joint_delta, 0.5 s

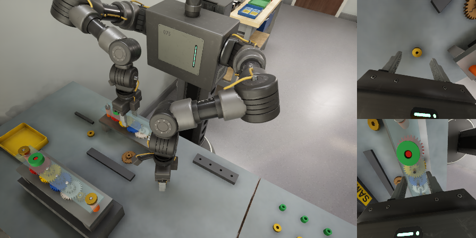R joints 116 3 -108 108 -67 19 -76, 446 -21 113, 0 0 -100, -100 -2 0, 49. L joints 109 24 -120 96 -67 16 101, 553 216 55, -1 0 -100, -86 -51 0, 74. Torso joints 680. Base. Camera 880 427 774, -60 -32 -73, -53 84 7

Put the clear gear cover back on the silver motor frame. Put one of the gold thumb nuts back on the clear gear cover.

R499500499500500499500517 B500500500
